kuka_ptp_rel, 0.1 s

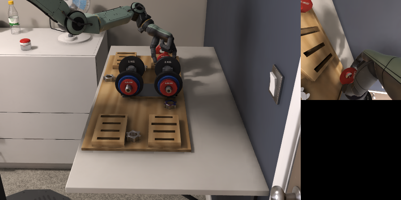R joints -9 37 56 -52 -83 32, 738 -79 96, -28 -54 -80, 84 -54 6, 41, tips 20 15 149, 19 96 150, 8 54 76, -13 52 67. Torso joints 787. Base. Camera -144 -1385 738, 46 75 -48, 85 -52 1

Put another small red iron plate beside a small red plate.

PTP_REL {A1 0.38, A2 0.09, A3 -0.21, A4 0.04, A5 0.37, A6 -0.13}
GRIP(26.0)
